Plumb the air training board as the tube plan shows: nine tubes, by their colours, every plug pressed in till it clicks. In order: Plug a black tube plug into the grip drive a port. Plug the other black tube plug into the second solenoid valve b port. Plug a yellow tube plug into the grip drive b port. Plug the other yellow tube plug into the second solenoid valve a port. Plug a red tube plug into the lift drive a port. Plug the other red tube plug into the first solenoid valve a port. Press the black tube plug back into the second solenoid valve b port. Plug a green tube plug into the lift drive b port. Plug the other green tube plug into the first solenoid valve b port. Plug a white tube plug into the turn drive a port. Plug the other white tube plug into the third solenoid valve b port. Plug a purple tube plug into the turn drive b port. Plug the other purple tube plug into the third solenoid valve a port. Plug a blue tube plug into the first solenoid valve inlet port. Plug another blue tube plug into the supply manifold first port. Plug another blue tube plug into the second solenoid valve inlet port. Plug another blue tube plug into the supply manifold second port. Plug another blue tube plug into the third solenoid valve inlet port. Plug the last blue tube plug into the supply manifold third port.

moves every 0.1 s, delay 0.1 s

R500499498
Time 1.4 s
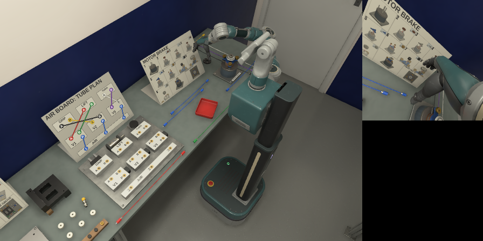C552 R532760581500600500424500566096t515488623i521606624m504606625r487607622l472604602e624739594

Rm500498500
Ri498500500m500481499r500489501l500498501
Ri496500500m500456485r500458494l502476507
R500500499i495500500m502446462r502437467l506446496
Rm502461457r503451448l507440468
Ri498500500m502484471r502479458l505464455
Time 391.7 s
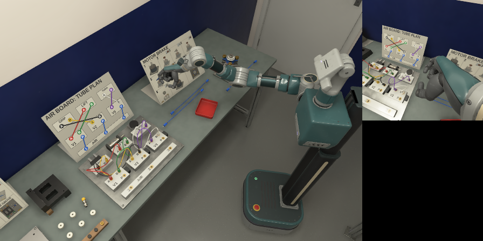C552 R483737491470587460421500561016t517525606i517569608m507544575r490541566l479539560e579747518

hold
hold
hold
hold
R502502499
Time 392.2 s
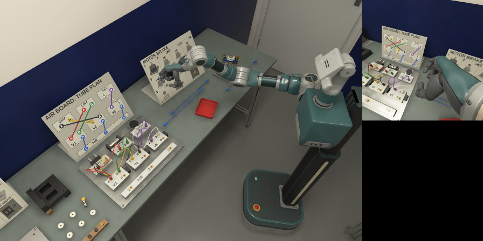C552 R484736491470586460421500561016t517525606i517569608m507544575r490541566l479539560e579748519

R502514499
R501529499
R501543499
R501552499
R501556499
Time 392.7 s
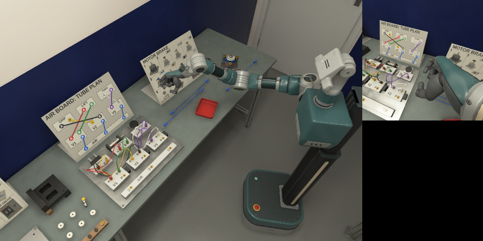C552 R484750491470586460421500561016t517525606i517569608m507544575r490541566l479539560e581755520

R501557498
R502557498e515531504
R502557499e515528504
R501557500
R501557499
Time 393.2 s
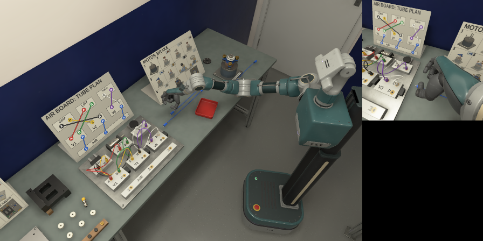C552 R484780491470586460421500561016t517525606i517569608m507544575r490541566l479539560e589773522

R501556499
R502553499
R502544499
R501533499
R501518499
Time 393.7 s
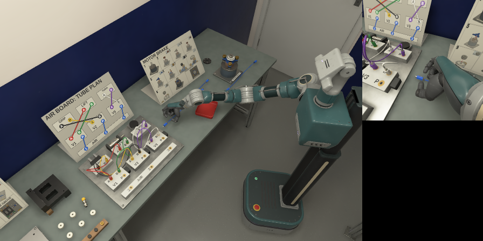C552 R484806491470586460421500561016t517525606i517569608m507544575r490541566l479539560e596785520

R501506499501500500500
R501499499
hold
hold
R492508501
R484516503500501500500
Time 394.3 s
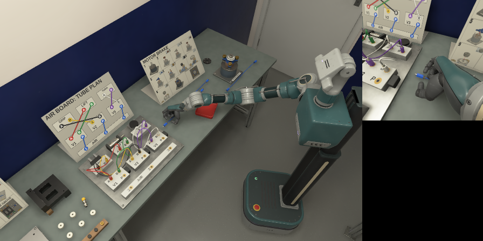C552 R484809491470587460421500561016t517525606i517569608m507544575r490541566l479539560e597786520

R485521503
R492520501e495497494
R498517500
R500512500
R501507499
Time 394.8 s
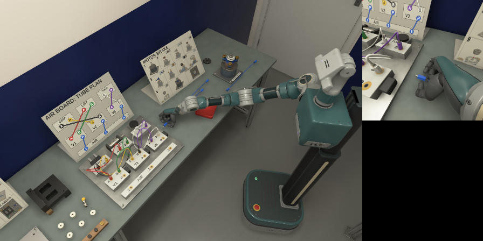C552 R478819493470587461421500561016t517525606i517569608m507544575r490541566l479539560e594785516

hold
hold
Rt500505500i500495500
hold
hold
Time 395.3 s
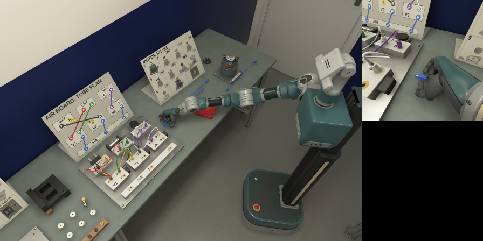C552 R478820493469586460421500561013t518527606i517567607m507544575r490541566l479539560e594785516

Ri501496501
Ri500496501
Rt499502501i500496501
Rt499503500i500495500
Rt500504500i501495500
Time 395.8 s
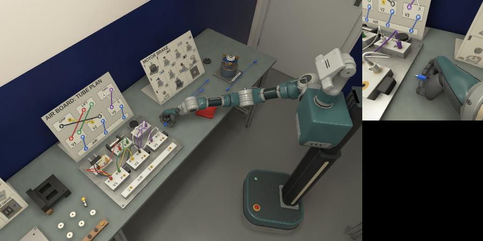C552 R478820493469586461421500562006t518531606i518561608m507544575r490541566l479539560e594785516

Ri501495500
Rt500502499i500497499m500500499
Rt500508496i501492495m500500497r500500497l500501498
Rt501514493i502487492l501500497
Rt501515493i503486492m500500497r500500497l501501497
Rm500500497r500500497l501501497
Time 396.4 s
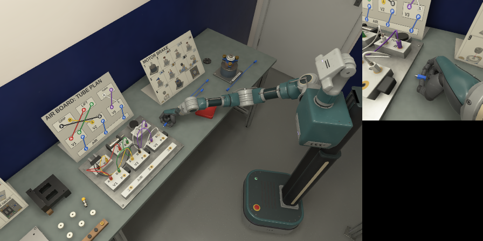C552 R478820493469587461421500561002t518534605i522557607m507544572r490541564l479539557e594785516

Rm500500497
R502501499m500500497r500500497l500500498
R502499499m500500497r500500497l500500498
R502496499
R502492499m500500497r499501497l500501498
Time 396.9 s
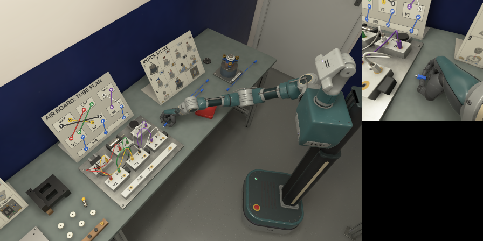C552 R478820493469587461421500561001t517534606i519557607m507544567r491541559l479540554e594785516

R501489499t502513493i503488493m500500497l500501498
R501486499t501508496i501492496m500500497
R501484499t501506497i501494497m500501498r500501499l500501499
R501478499
R501471500r500501499
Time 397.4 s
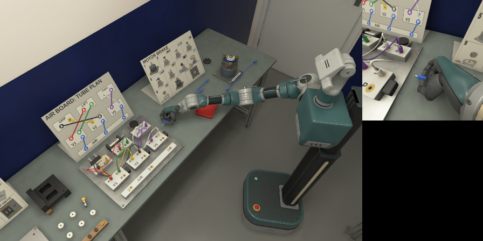C552 R478814493469587461421500562002t517534606i518557608m507545563r490542557l478542551e594784517

R500462499r500501499
R500453499501499500500
R500448498504496501500e488477506
R501450498509493501500e488475507
R501458497513490501500e489476506
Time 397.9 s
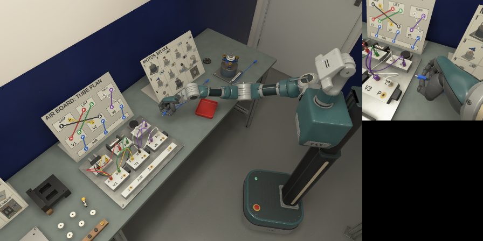C552 R478792493470588463419497559002t517534606i518557608m507545563r490543556l478542551e590777519

R501466497515488501500
R501471497515488501500
R501473497515488501500
R501473497515488501500
R501473497515488501500
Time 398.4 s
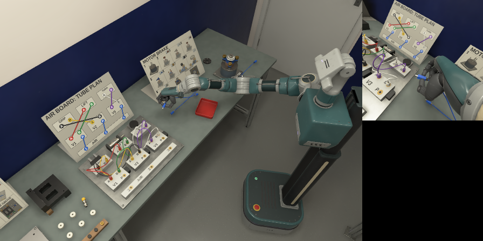C552 R478776493474595482409482538002t517534606i518557608m507545563r490543556l478542551e586767522

R501473497515488502500
R501473497515488502500
R501473497515488501500
R501473497514488501500
R501473497514488502500
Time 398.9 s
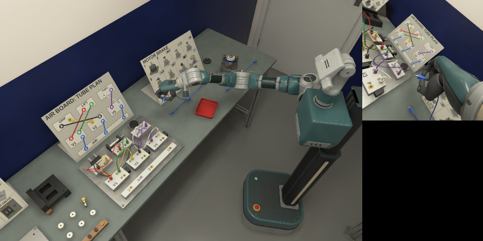C552 R478762493473596502404473512002t517534606i519557608m507545563r490543556l478542551e583757523

R502474497515488502500
R502473497515488501500
R502474497515488501500
R502474497515488502500
R504475497515488502500
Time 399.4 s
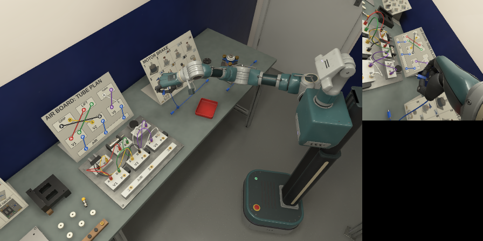C552 R478749492468593521406472483002t518534606i519557608m507545563r490543556l478542551e581748523

R508476495515488501500e500483504
R514477492515488501500
R522480489515488501500
R530484486515487501500
R538487483514488501500
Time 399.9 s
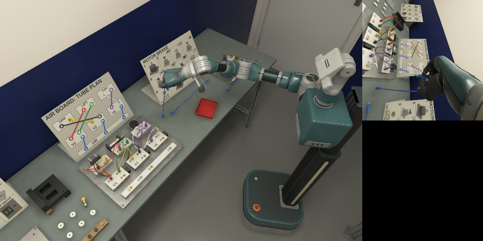C552 R485737490460583538413478456002t518534606i519557608m507545563r490543556l478542551e582741526

R546490479513489501500t501508496i502492496
R551494477512490501500t501509495i502491494
R553498476511491501500t501511494i502489493e508499514
R553500476510492500500t501512493i502488492
R553501476509493500500t501513493i503487492
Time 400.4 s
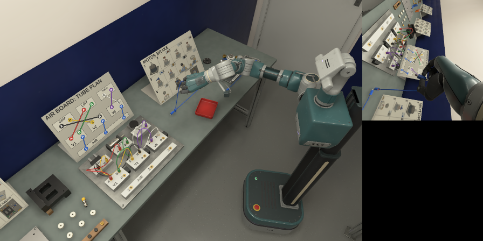C552 R509734480449572547424488436001t518534606i519557608m507545563r490543556l478542551e586741534

R552501477509493500500t501514492i503486491
R551501477509493500500
R546500480508494500500t501514493
R537500483506495500500
R525500488504497499500
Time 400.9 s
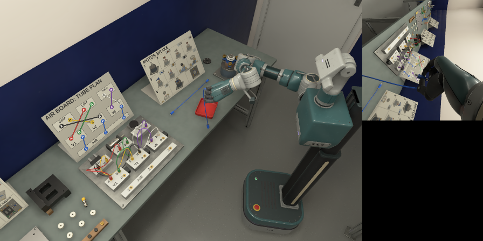C552 R534734470442564551433497426001t518535606i519557608m507545563r490543556l478542551e587739535

R512500493502499499500
Rt500509495i502489493
Rt500505498i501493496
R501499499
hold
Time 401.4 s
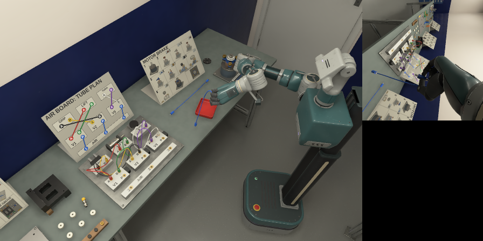C552 R538734468442563551434500425001t518534606i518557608m507545563r490543556l478542551e586738534

hold
hold
hold
hold
hold
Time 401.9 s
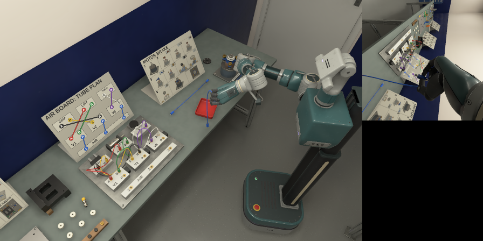C552 R538734468442563551434500425002t518534606i518557608m507545563r490543556l478542551e586738534

hold
hold
hold
hold
hold
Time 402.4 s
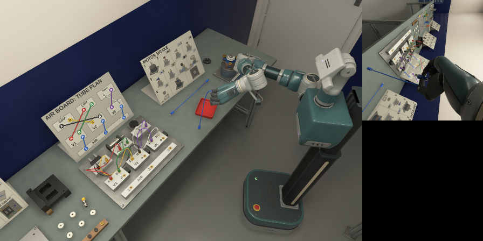C552 R538734468442563551434500425002t518534606i518557608m507545563r490543556l478542551e586738534

hold
hold
B501501500
B504506503
B509515508
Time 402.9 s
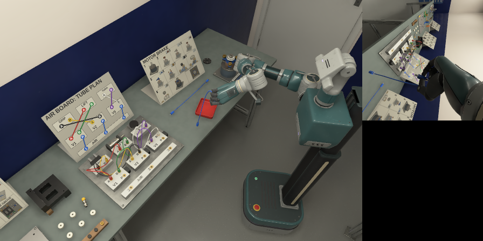C552 R538734468442563551434500425002t518534606i518557608m507545563r490543556l478542551e586738534

B515526513
B520535517
B525543521
B529550525
B532555528
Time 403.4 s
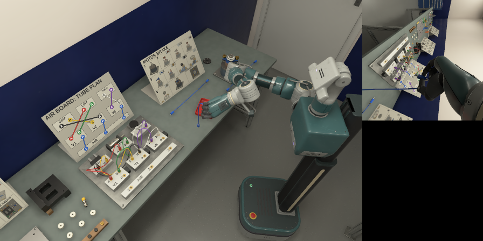C552 R525734445439563548438500421002t518534606i518557608m507545563r490543556l478542551e571738517

B533558530
B534560531
B535561530
B534560529
B532557528
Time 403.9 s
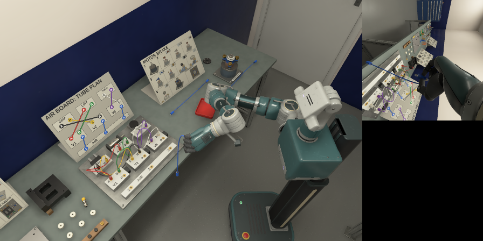C552 R505734401434563541447500415002t518534606i518557608m507545563r490543556l478542551e544738478

B529552527
B526545523
B522538519
B518529515
B512520510
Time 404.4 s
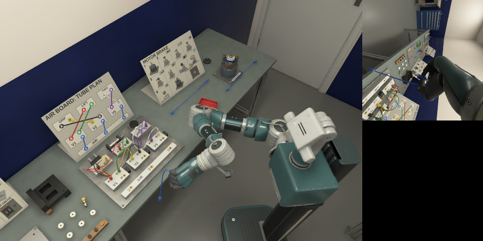C552 R492734365431563535455500411002t518534606i518557608m507545563r490543556l478542551e524738444

B506510505
hold
hold
hold
hold
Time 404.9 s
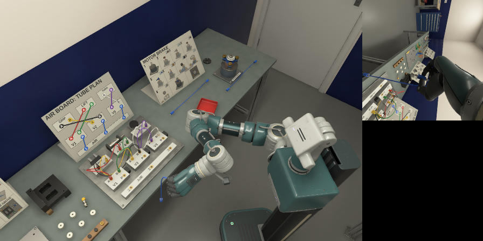C552 R491734360430563534456500410002t518534606i518557608m507545563r490543556l478542551e520738436

Rt500505498i502492495
hold
hold
hold
hold
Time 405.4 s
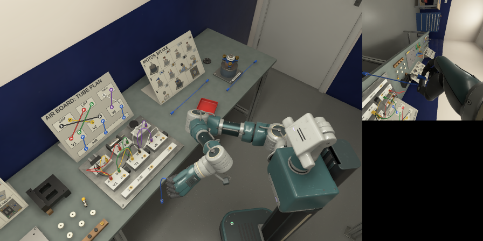C552 R491734360430563534456500410002t518534606i519556608m507545563r490543556l478542551e520738436

hold
hold
hold
hold
hold
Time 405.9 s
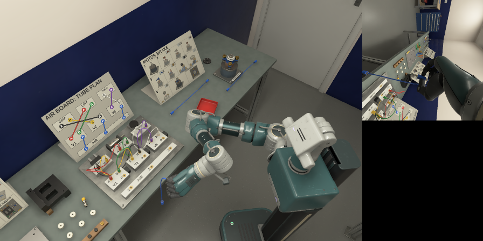C552 R491734360430563534456500410002t518534606i519556608m507545563r490543556l478542551e520738436

hold
R501514499
R501530498501500501500
R501545498501500502500
R501551499501500503500
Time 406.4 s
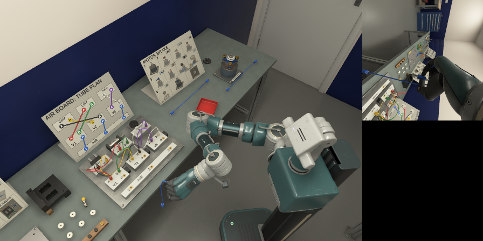C552 R491742359430562535456500410002t518534606i519556608m507545563r490543556l478542551e520742437

R500556500502500503500
R498556501
R491554506501499502500
R484551512501499502500e518523526
R475543520501500502500t500506497e519514530
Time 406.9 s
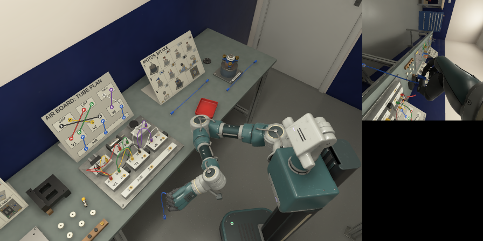C552 R488770361427559535456500410002t518534607i520556608m507545563r490543556l478542551e526758444

R467533526t500508496i501491494
R461522531t500510495i501490493
R458514533t501511494i502488492
R457509534t501513493i503487491
R457508534t501514493i503486490
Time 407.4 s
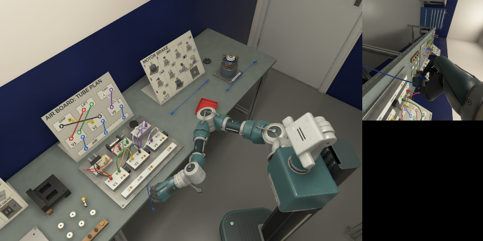C552 R468784376427558536456500410001t518534606i519556607m507545563r490543556l478542551e535762458

R457507534
R457507534
R458507534
R458508534e501492505
R459509533e498491502
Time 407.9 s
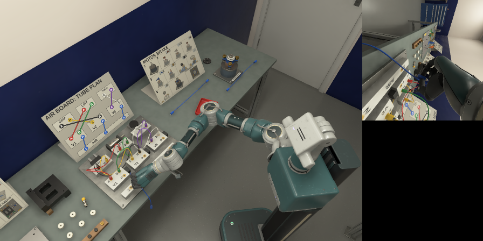C552 R446788394427558536456500410001t518534606i519556608m507545563r490543556l478542551e539759465

R462511531
R472516522
R483519513
R493514505
R498505501t501509496i502489493
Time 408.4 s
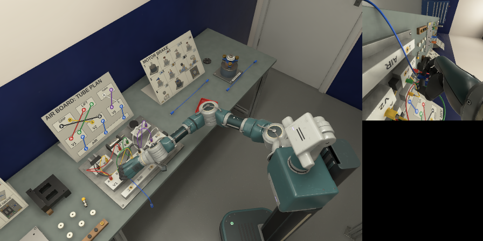C552 R430797406427558536456500410001t518534606i519556608m507545563r490543556l478542551e537758464

Rt500505498i501493495
R502499499501500501500
hold
hold
hold
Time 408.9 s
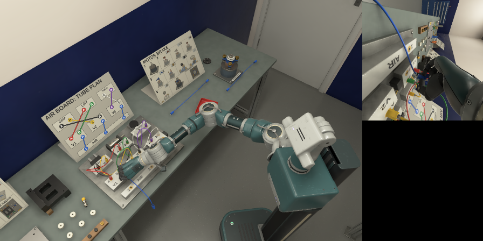C552 R430797407426557536456500410002t518534606i519556607m507545563r490543556l478542551e537758464

hold
hold
R500503500500500502500
R498507500501500504500
R498510500502500505500
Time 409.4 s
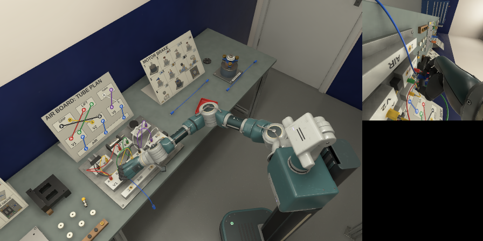C552 R429798407425556536456500410002t518534606i519556607m507545563r490543556l478542551e538759464

R498508500502500505500
R499509500
R499508500501500502500
R500507499501500502500
R501505499
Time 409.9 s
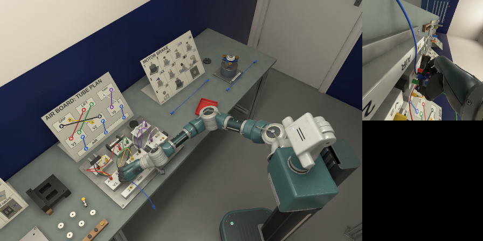C552 R428803407422551538456499410002t518534606i519556607m507545563r490543556l478542551e538764462

R501504499
R501503499
R503503498
R505502498t500506497i501492495
R506502498t501508496i502491494
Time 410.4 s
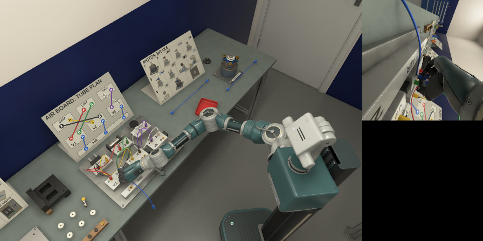C552 R428804407422550538456499410002t517534606i519557607m507545563r490543556l478542551e539766462

R506502497t501509495i502489493
Rt502511494i503488492
R504503498t503513493i502487491
Rt503514492i503485490
hold
